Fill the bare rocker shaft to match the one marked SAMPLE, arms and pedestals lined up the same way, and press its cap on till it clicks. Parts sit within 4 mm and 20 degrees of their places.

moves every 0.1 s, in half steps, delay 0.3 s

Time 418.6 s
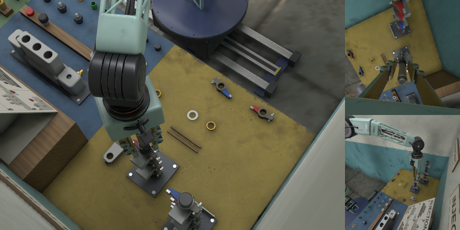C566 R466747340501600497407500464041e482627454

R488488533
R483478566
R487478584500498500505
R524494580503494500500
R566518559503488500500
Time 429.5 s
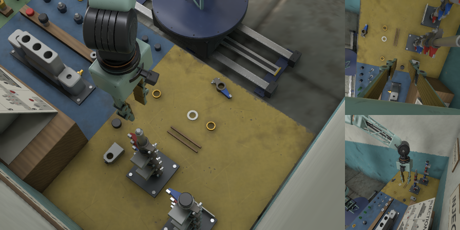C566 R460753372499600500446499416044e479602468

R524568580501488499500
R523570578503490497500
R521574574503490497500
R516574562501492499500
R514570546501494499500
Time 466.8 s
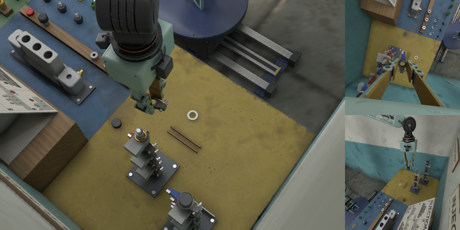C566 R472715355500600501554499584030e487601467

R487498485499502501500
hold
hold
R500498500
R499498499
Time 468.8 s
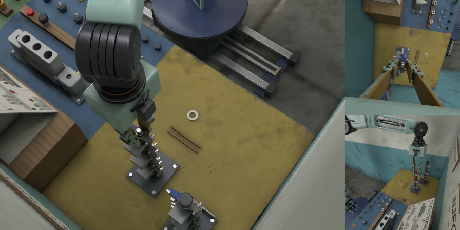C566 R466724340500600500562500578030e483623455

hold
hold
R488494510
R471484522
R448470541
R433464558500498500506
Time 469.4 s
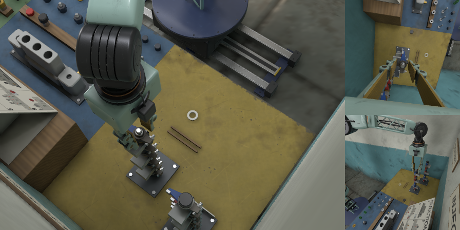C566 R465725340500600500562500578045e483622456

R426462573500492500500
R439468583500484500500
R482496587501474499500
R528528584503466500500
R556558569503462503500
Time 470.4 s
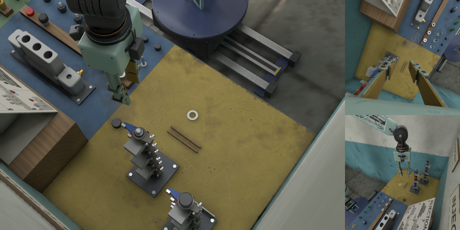C566 R461731372500600499529501596051e481591476

R564592522501462499500
R564590522501462499500
R563590520501462499500
R564592519499464499500
R562592519499464499500
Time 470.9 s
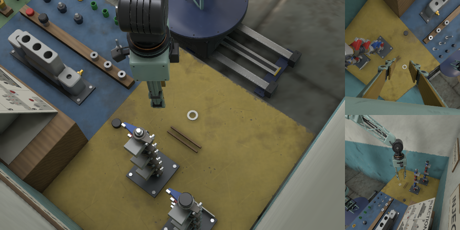C566 R478754379500600500495500600051e489596470

R560592518499468499500
R549590515500476500500
R537582513499488499500
R521562506499496499500
R507542504
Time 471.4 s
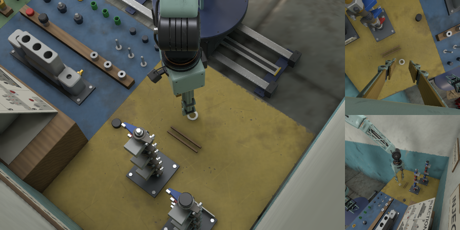C566 R493778383499600500466499594051e498606463

R501518501
hold
hold
hold
R500508500
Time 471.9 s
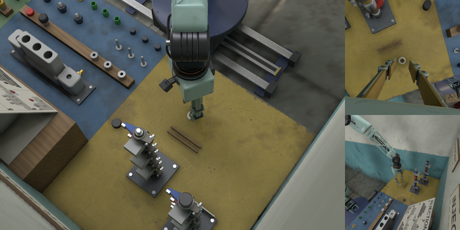C566 R496788384500600500465500594051e499612459

R500516500
R501532499
R501540499
R501544499
R500540500
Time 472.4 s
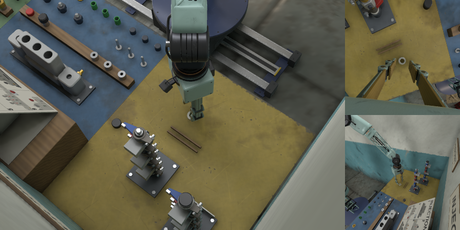C566 R496791384500600500465500594051e499614458

R500528500
R500516500
hold
hold
hold
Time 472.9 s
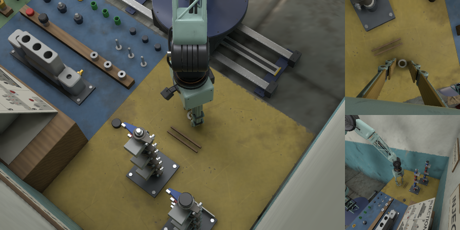C566 R496799384500600500465500594051e499620455

R500500500500498500473
R500502500
hold
hold
hold
hold
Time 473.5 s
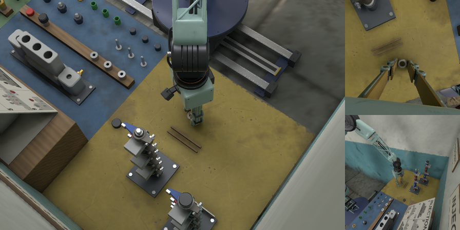C566 R496799384500600500464500593033e499621455

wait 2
R500484500
R500462500
R496430496
R491408489
R485396478
R479396464
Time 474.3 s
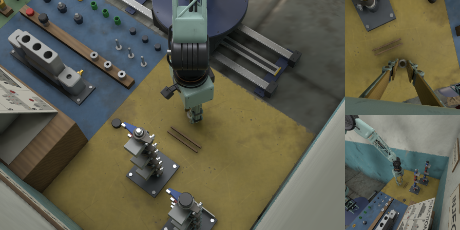C566 R496795384500600499464501593032e499615458

R473402459
R470402456
R471402454
R471402454
R471404454
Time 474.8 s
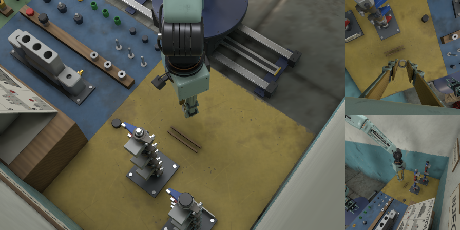C566 R491767376500600500464500593032e496604464

R470402453
R470400453
R470402453
R471404454
R470404453
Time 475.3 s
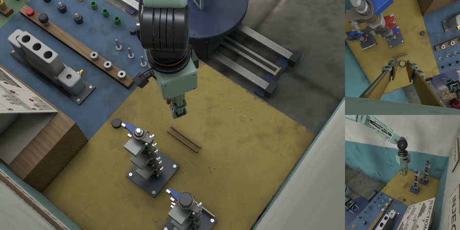C566 R484744365500600500464500593032e493600467

R467406450
R463416443
R458442436
R458470434
R466494446
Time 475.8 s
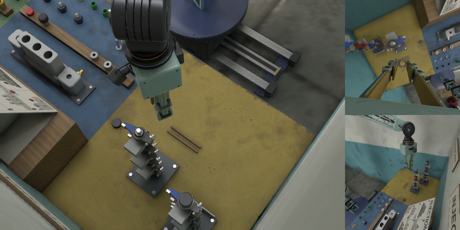C566 R476719353500600500464500593032e489603466

R476504464
R488504483
hold
hold
R501500499
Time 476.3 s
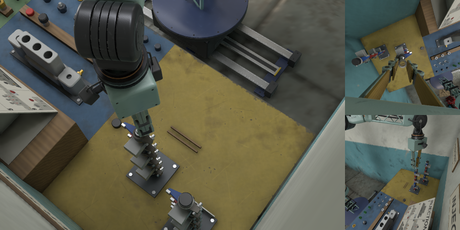C566 R468713341500600501464499593032e484619457

R500502497
R494506497
R490510496499500501500
R490514496497500503500
R494516497499500504500
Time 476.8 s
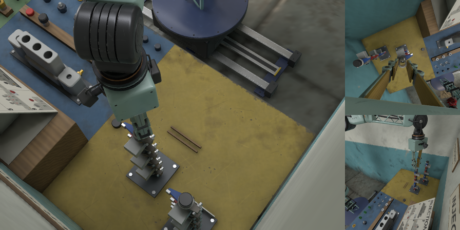C566 R468713341500600500464500593032e484619457

R499516499497500506500
R499518499
R500518500
R500516500499500501500
R501516501
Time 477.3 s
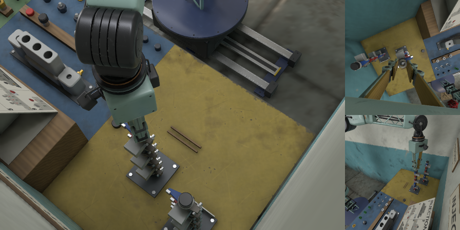C566 R466717340497600499464500593032e485619457

R500512500500500500515
R499508499500500500500
hold
hold
hold
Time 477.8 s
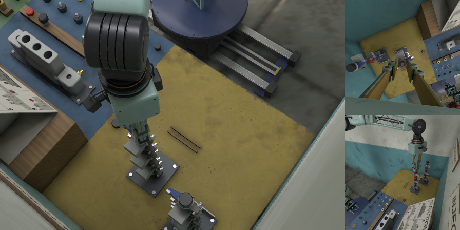C566 R466721340496600498464500593034e485619457

hold
R484494493
R463488487
R431486480
R412494480
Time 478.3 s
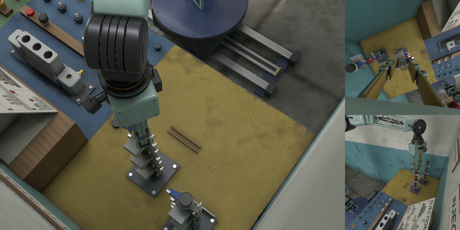C566 R465720339496600498464500593048e485619457

R411528499
R424566525
R442590545500500500500
R451594553500502500500
R458596557
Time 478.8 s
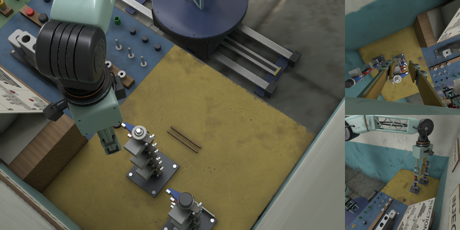C566 R446724339497600499464500593048e473629454

R463592561499500499500
R471592563
R477592566501500499500
R487592570501500499500
R495592572501500499500
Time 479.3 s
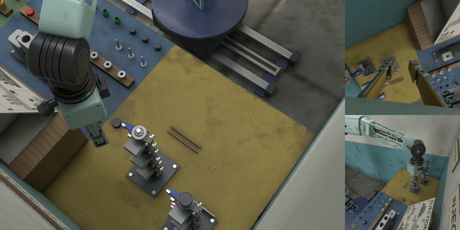C566 R436749353498600499464501593048e466621460

R508588576501500499500
R515584574
R515584563501500499500
R512580549
R507564528
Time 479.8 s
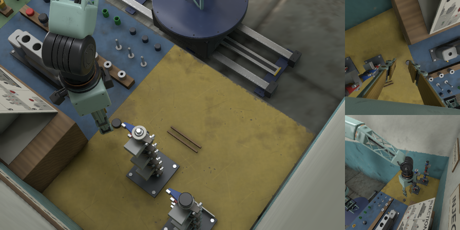C566 R435772371499600499464501593048e463617463

R505544513
R501520501
R500506500
hold
hold
